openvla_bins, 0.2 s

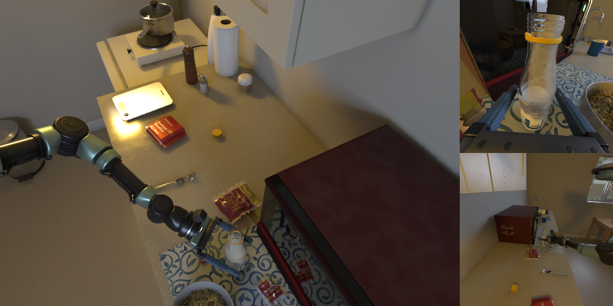R 30 267 758, 86 51 6, -40 73 -56, 80. Camera 833, -1 -62 -78

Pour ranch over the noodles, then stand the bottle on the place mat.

127 127 128 128 128 128 255
